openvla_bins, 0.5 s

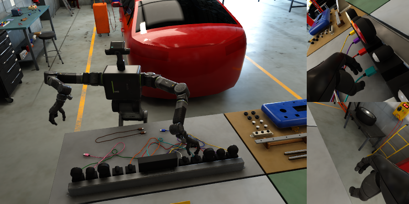R -642 132 1610, 12 88 45, -70 40 -59, 44, tips 15 17 124, 23 76 125, 7 76 126, -10 41 66, -21 39 60. L 260 339 1553, 5 90 43, -99 11 -12, 24, tips 15 -27 124, 24 -66 126, 7 -66 125, -10 -40 66, -22 -40 59. Base. Camera 1191, -3 -84 -55

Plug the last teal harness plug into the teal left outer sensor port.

128 128 128 128 128 128 118 128 128 128 128 128 128 128 128 128 128 128 128 128 128 128 127 128 127 128 128 128 34 128 124 128 129 133 128 128 133 128 128 128 128 128 128 128 128 128 128
